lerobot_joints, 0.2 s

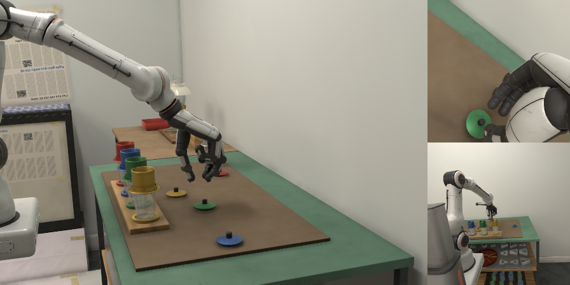R joints 16 7 113 16 32 -44, 639 -98 888, -2 1 -100, 100 4 -2, 24, tips 21 44 177, 34 89 178, 8 89 178, -14 57 94, -30 56 84. Torso joints 379. Base. Camera 307 -1441 1270, 26 94 -21, 96 -28 -3
{"j1.pos": 15.8, "j2.pos": 6.7, "j3.pos": 112.7, "j4.pos": 15.6, "j5.pos": 32.0, "j6.pos": -43.9, "grip.pos": 17, "thumb_x.pos": 21.2, "thumb_y.pos": 44.0, "thumb_z.pos": 176.6, "index_x.pos": 33.8, "index_y.pos": 88.9, "index_z.pos": 178.4, "middle_x.pos": 8.4, "middle_y.pos": 89.1, "middle_z.pos": 178.2, "ring_x.pos": -13.9, "ring_y.pos": 57.3, "ring_z.pos": 93.6, "little_x.pos": -30.5, "little_y.pos": 56.1, "little_z.pos": 83.7, "t1.pos": 379.2, "forward.pos": 0.0, "left.pos": 0.0, "turn_left.pos": 0.0}

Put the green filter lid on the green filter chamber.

{"j1.pos": 15.2, "j2.pos": 9.8, "j3.pos": 114.3, "j4.pos": 20.0, "j5.pos": 25.1, "j6.pos": -43.8, "grip.pos": 17, "thumb_x.pos": 21.3, "thumb_y.pos": 44.1, "thumb_z.pos": 176.6, "index_x.pos": 33.1, "index_y.pos": 89.4, "index_z.pos": 178.4, "middle_x.pos": 8.4, "middle_y.pos": 89.1, "middle_z.pos": 178.1, "ring_x.pos": -13.9, "ring_y.pos": 57.3, "ring_z.pos": 93.8, "little_x.pos": -29.7, "little_y.pos": 55.4, "little_z.pos": 84.6, "t1.pos": 379.2, "forward.pos": 0.0, "left.pos": -0.1, "turn_left.pos": 0.0}
